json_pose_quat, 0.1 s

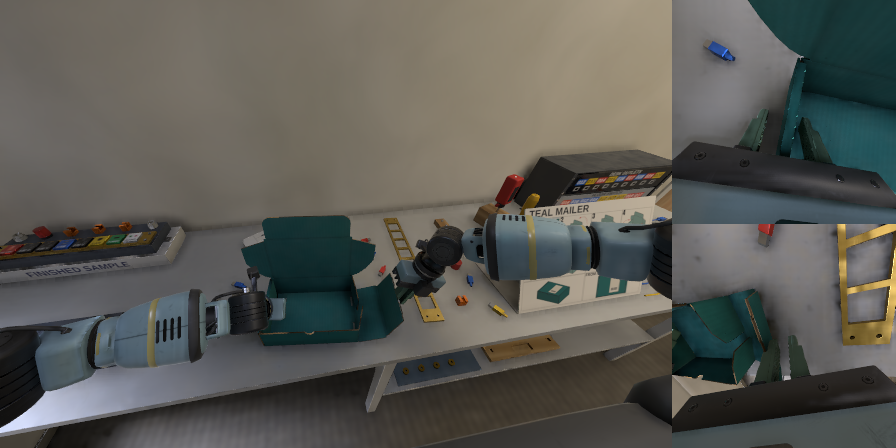R 473 -232 849, 3 33 -94, -10 -94 -33, 14. L 526 121 807, 55 0 -83, -11 -99 -7, 44. Base. Camera 163 -13 1388, 76 -12 -64, -15 -99 0
{"right": {"position": [0.473, -0.232, 0.849], "rotation": [0.168, -0.984, 0.050, -0.005], "gripper": 0.014}, "left": {"position": [0.526, 0.121, 0.807], "rotation": [0.017, -0.956, 0.060, -0.287], "gripper": 0.044}, "base": [0.000, 0.000, 0.000]}

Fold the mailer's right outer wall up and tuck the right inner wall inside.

{"right": {"position": [0.475, -0.211, 0.865], "rotation": [0.181, -0.982, 0.050, -0.005]}, "left": {"position": [0.526, 0.122, 0.801], "rotation": [0.019, -0.955, 0.059, -0.291]}}
